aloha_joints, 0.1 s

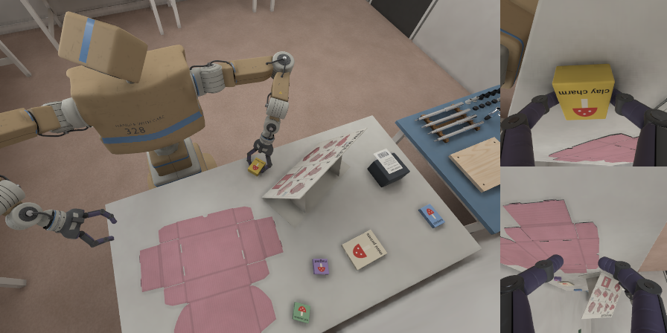R joints -38 131 33 110 -23 32 -4, 427 -226 170, 17 60 -79, -96 27 0, 41, tips 0 -33 145, 0 25 145. L joints 117 90 -126 127 -57 1 -21, 305 373 16, 24 -35 -91, 82 57 0, 50, tips 0 35 145, 0 -32 146. Torso joints 403. Base. Camera 801 117 1023, -44 20 -88, 37 93 2
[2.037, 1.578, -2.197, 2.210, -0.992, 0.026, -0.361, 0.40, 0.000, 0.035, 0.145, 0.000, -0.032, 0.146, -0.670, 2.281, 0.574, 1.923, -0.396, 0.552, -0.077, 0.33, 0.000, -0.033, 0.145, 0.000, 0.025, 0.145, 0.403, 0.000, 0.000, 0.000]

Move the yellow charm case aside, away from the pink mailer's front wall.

[2.042, 1.581, -2.190, 2.215, -1.002, 0.029, -0.356, 0.28, 0.000, 0.029, 0.145, 0.000, -0.030, 0.146, -0.670, 2.280, 0.574, 1.923, -0.396, 0.552, -0.077, 0.48, 0.000, -0.038, 0.146, 0.000, 0.038, 0.146, 0.403, 0.000, 0.000, 0.000]
